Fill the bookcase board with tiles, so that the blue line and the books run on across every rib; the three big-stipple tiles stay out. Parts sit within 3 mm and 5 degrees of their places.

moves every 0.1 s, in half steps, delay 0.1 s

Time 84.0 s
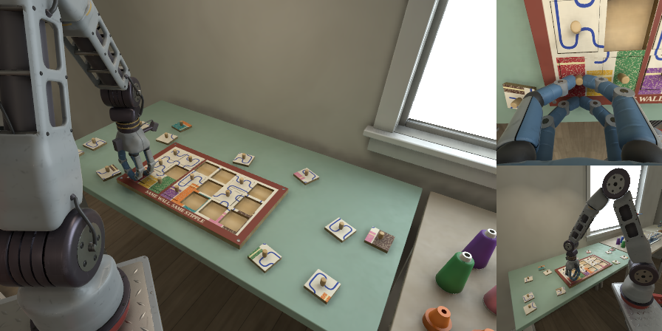C537 R420642433499600500582501443006t518489646i518511646m482505646r482495646e420505374

R500500500500500500500
hold
Rt500510496i500485494m500487494r500513494
Rt500503499i500495498m500496498r500504498
R500498500t500499500i500501500m500501500r500499500
hold
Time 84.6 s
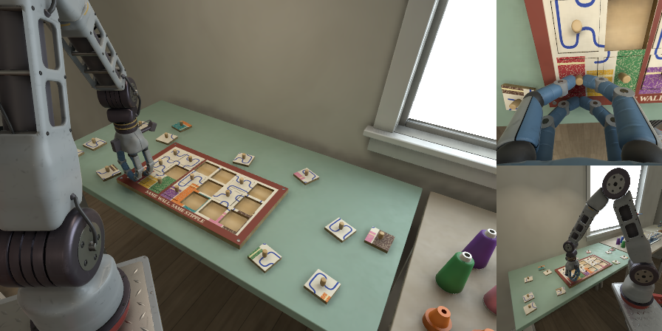C537 R419642433501600500582500443007t518489646i518512646m482506646r482494646e420505374

Rt500499500m500501500
Ri500500499r500499500
Rt500497500i500502500m500502500r500497500
R500498500t500493500i500507500m500508500r500491500
R500494500t500492500i500508500m500511500r500489500
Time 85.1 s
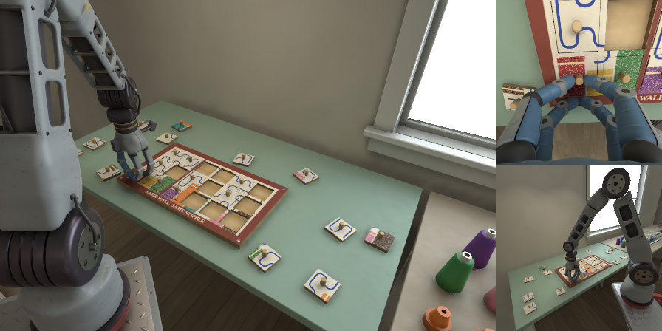C537 R419642433501600500582500443011t518487647i518514646m482508646r482492646e420505374

R500484500t500495500i500506500m500510500
R500476500t500499500i500502500r500494501
R493476507
R482482516i500499500
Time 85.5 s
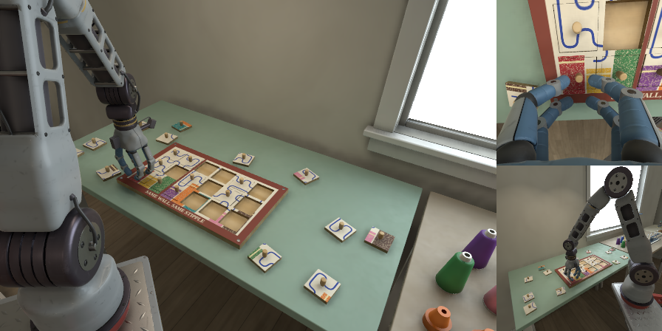C537 R419639433501600500582500443025t518479647i518521646m482518646r482482646e420504372

R462488533500498500500r500499500
R444492549m500501501
R424498565500498500500
R411500577500498500500
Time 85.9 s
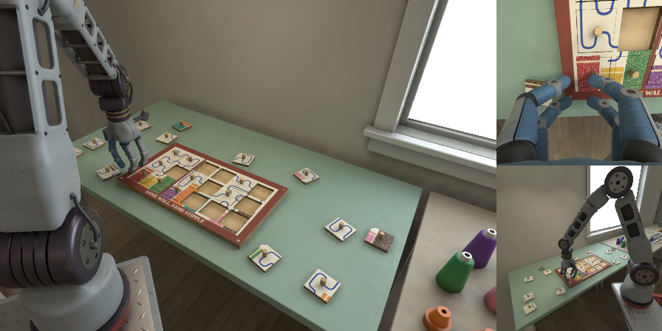C537 R412636439501600500583500443024t518480647i518520646m482519646r482480647e417505374

R402500586500496500500
R399500588
R396502588501496501500
R396502588
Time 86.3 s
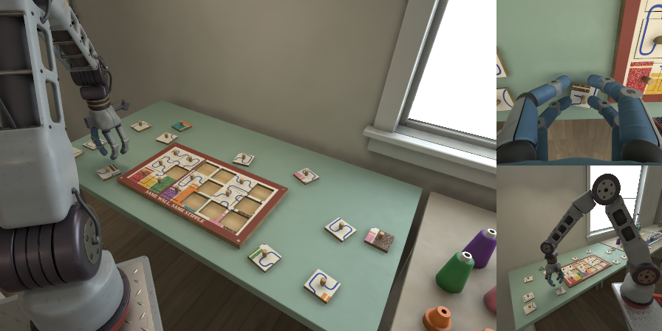C537 R393636455501600500584499445024t518480647i518520646m482520647r482480647e408511386

R401500587501498501500
R406500581500498503500
R423504566500496503500
R439508552
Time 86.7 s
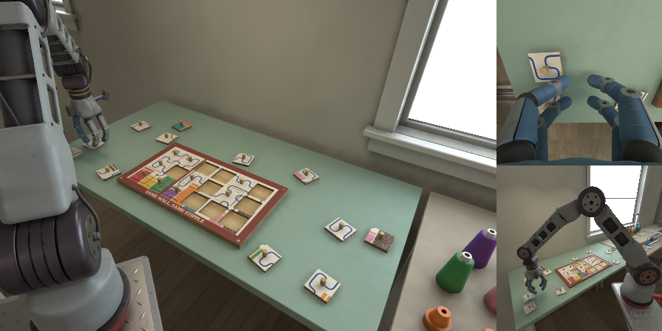C537 R372636473501600500585499447024t518480647i518520646m482520647r482480647e398522398

R461512534
R479514519
R493510507
hold
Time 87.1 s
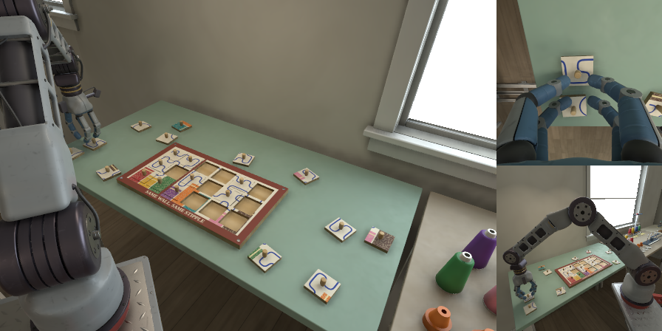C537 R363638481500600500585500448024t518480647i518520646m482520647r482480647e393529404

hold
hold
R500514500t500502500i500499500m500497500r500502500
R500526500t500505500i500496500m500494500r500505500
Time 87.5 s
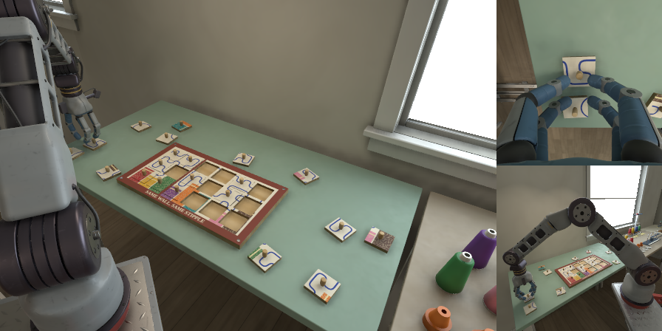C537 R362638481500600500585500448024t518480647i518520646m482520647r482480647e392529404

R500528500t500505500
R500518500t500505500i500496500m500494499r500505500
Rt500505500i500496500m500494499r500505500
R500504500t500505500i500496500m500494500r500505500
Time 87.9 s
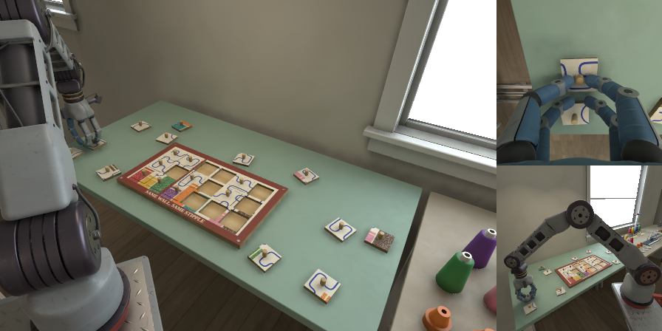C537 R362643481500600500585500448014t518486647i518516646m482514647r482485647e392531406

Rt500505500i500496500r500505500
Rt500501500i500501500m500495500r500505500
Rm500495500r500505500
Rm500495500r500505500
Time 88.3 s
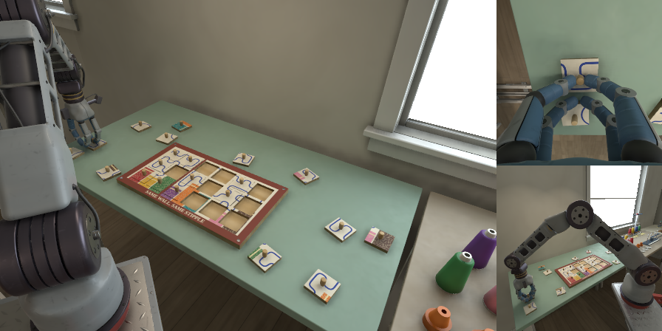C537 R362643481500600500585500448010t518489647i518515647m482508647r482491647e392531406

Rt500504498i500495498m500497498r500504498
Rt500509496i500487495m500490494r500510494
Rt500514494i500480492m500483490r500517490
Rt500514493i500479491m500482490r500518490
Rt500514494i500480492
hold
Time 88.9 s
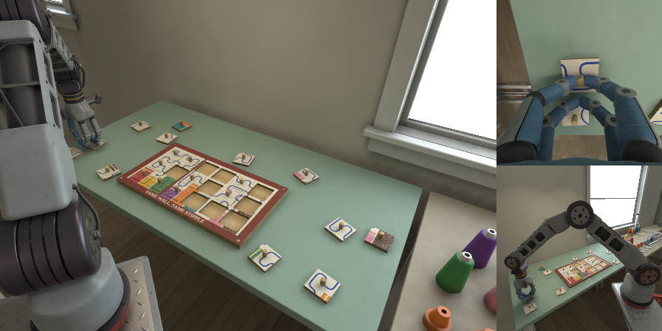C537 R362644481500600500585500448006t518491646i518513646m482505645r482494645e392531406

R500498500
R500486500i500480491
R503470500
R510456496
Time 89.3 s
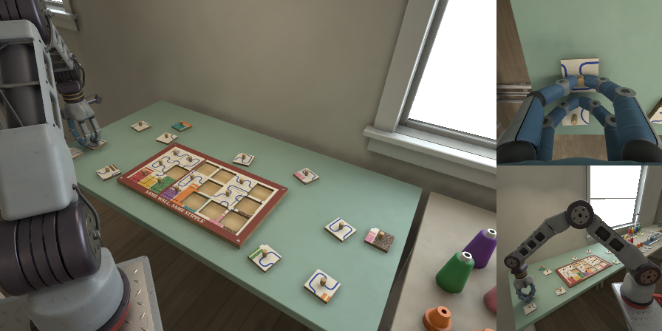C537 R362643481500600500585500448006t518491646i518513646m482505645r482494645e392531406

R522452491
R543458482
R566472474
R591486462500502503500
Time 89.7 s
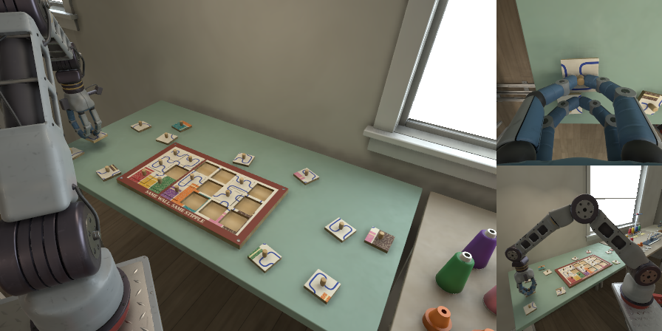C537 R367634479500600500585500448006t518491646i518513646m482505645r482494645e395525401

R605496454498502504500
R615498450498502504500
R619500449
R622498449499502501500
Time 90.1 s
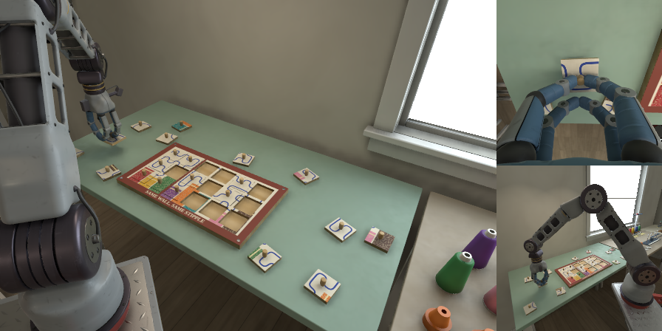C537 R388632471497600500585502447006t518491646i518513646m482505645r482494645e406517394

R622500449497502503500
R622500449498502504500
R622500449
R621498448499502501500
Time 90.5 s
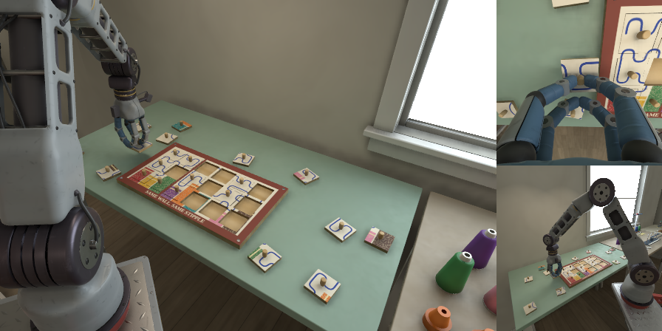C537 R413632460494600499584504446006t518491646i518513646m482505645r482494645e419511387

R621498448497502503500
R622500449498502504500
R622500449
R621500451500500503500
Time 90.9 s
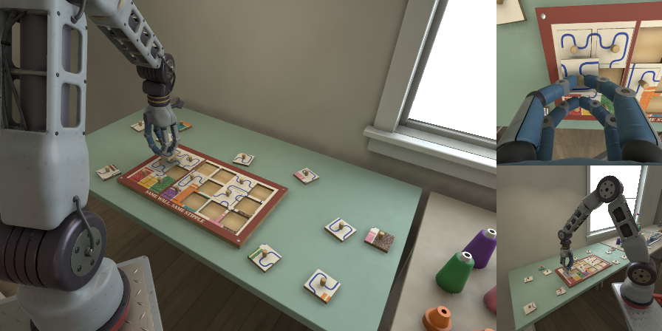C537 R438632450492600498583506445006t518491646i518513646m482505645r482494645e429508380

R619500449497502503500
R616500452497502503500
R609500456499502501500
R591502462
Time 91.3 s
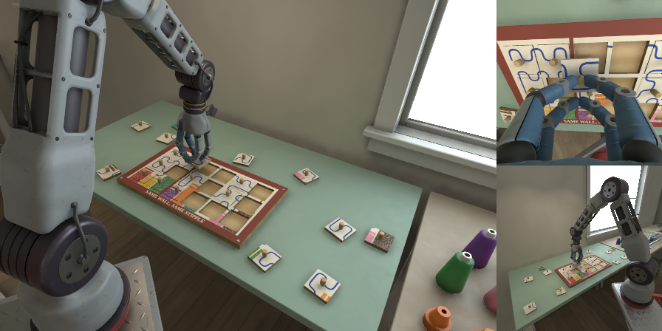C537 R463632440489599498582508444006t518491646i518513646m482505645r482494645e440508376

R570508470499500501500
R545514480
R526518490
R510512496
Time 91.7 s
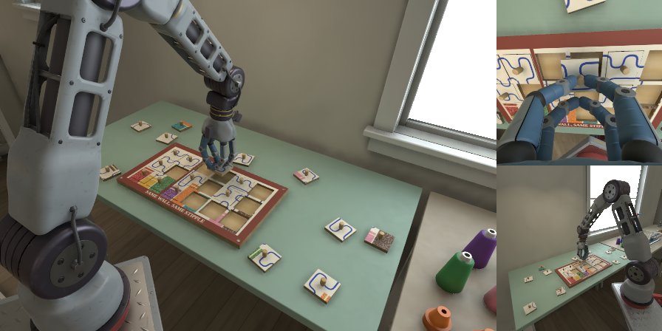C537 R478633433487599497582509443006t518491646i518513646m482505645r482494645e448509375

hold
hold
hold
hold
R500510500
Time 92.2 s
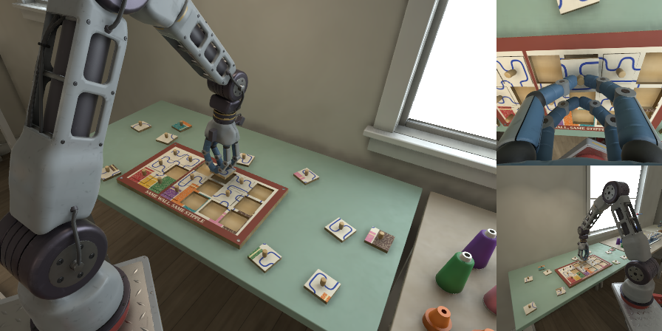C537 R480635433488599497582508443006t518491646i518513646m482505645r482494645e449510376

R501520501501502501500
R501522501
R500516500
R501510501
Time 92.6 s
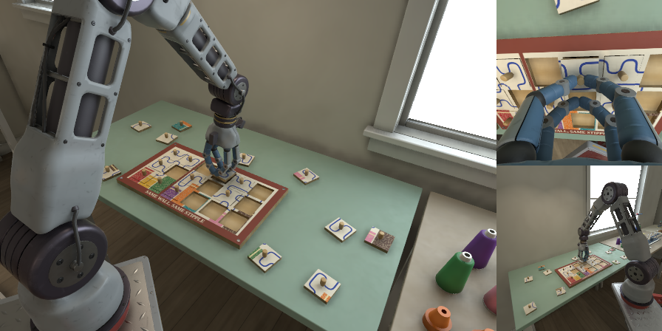C537 R480638433487599498581509443006t518491646i518513646m482505645r482494645e450511377

R504506502500500497500
R500506500502500490500
R494510500503500483500
R493512498503500483500
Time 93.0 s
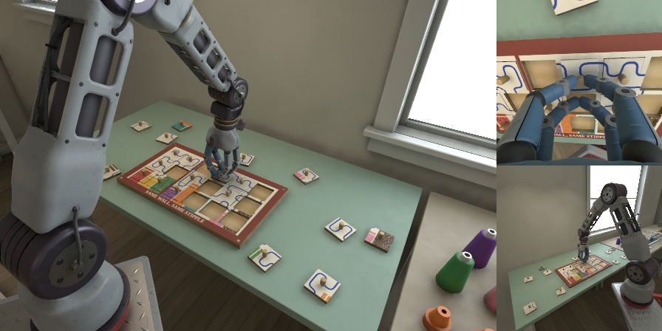C537 R480640433490599498582507443006t518491646i518513646m482505645r482494645e450511378

R494510497503500486500
R496506498
hold
hold
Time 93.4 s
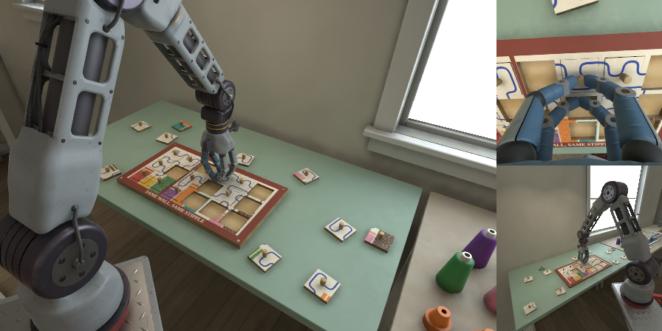C537 R479642433499600500582501443006t518491646i518513646m482505645r482494645e447510377

hold
Rt500507497i500490496m500491496r500509496
R500498500t499500500i500499500m500499500r500501500
Rt500499500i500501500m500501500r500499500
hold
Rt500500499i500501499m500501499r500499499
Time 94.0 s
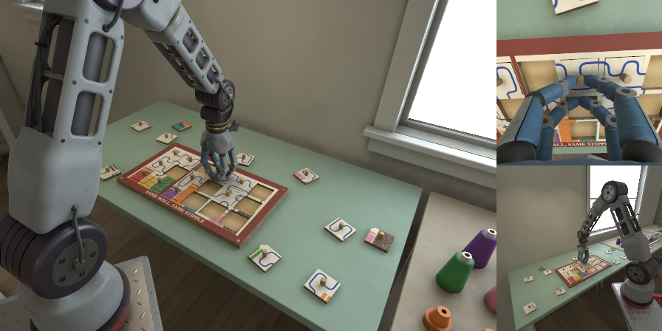C537 R479641433499600500582501443010t518489647i518515647m482506646r482492646e447510377

Rt500499500i500501500
R500498500t500495500i500505500m500505500r500495500
R500494500t500491500i500508500m500511501r500490501
R500484500m500511501r500490501
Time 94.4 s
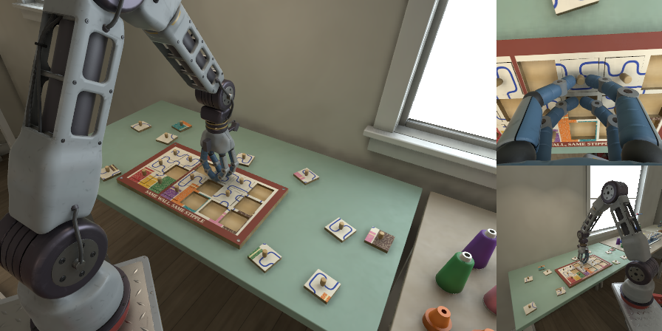C537 R479641433499600500582501443015t518486647i518518647m482509645r482490645e447510377

R501476501i500504500m500509501r500492501
R507476507500498500500i500500501
R512482519499494499500i500498500
R523488536499490499500i500497500
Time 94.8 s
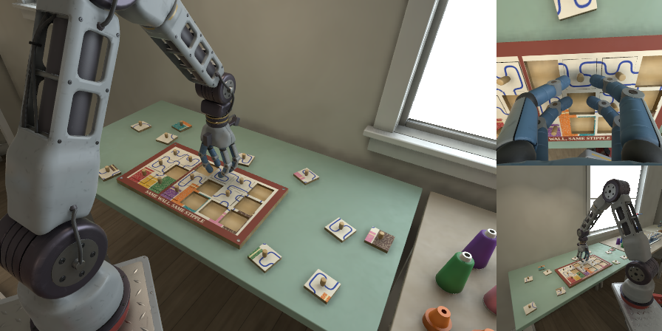C537 R480637434499600500583501444027t518480646i518523647m482519646r482481646e445509375

R535494555500488500500
R548498573500484500500
R554500581500480500500
R548502575501482499500
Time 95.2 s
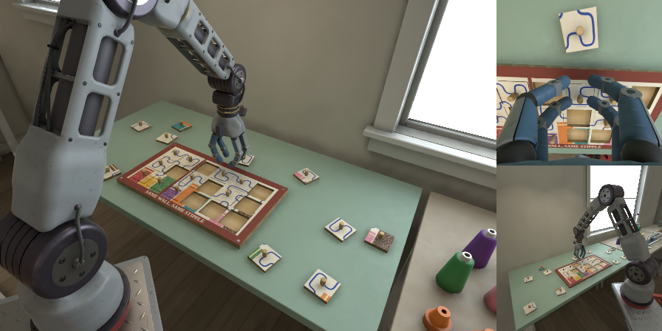C537 R488636446500600500588500452024t518480646i518520647m482519646r482481646e449513381

R539506559501486499500
R525510539501490499500
R515514522500494500500
hold
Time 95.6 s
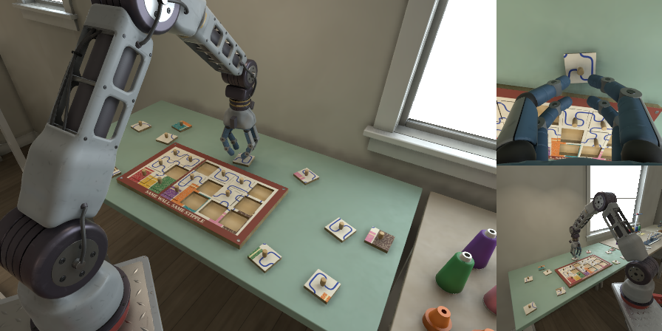C537 R495637457500600500592500461024t518480646i518520647m482519646r482481646e454520390

R501504501
hold
hold
R500516500t500503500i500496500m500497500r500503500
